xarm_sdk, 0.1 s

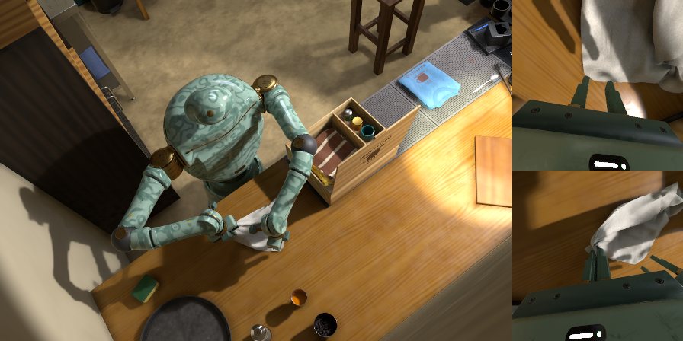R 413 -203 95, 3 22 -98, 16 96 22, 2. L 540 -77 50, 0 0 -100, -57 82 0, 30. Base. Camera 1007 -249 1650, -43 16 -89, 60 79 -15
right.set_servo_cartesian([413.4, -203.0, 95.3, 167.3, -0.1, 170.7])
right.set_gripper_position(15)
left.set_servo_cartesian([540.5, -76.5, 49.7, -179.9, 0.1, -145.0])
left.set_gripper_position(231)
base.move(0.0, 0.0, 0.0)

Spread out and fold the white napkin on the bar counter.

right.set_servo_cartesian([413.4, -203.0, 95.3, 167.3, -0.1, 170.5])
right.set_gripper_position(0)
left.set_servo_cartesian([540.7, -76.8, 49.2, -179.8, 0.4, -145.0])
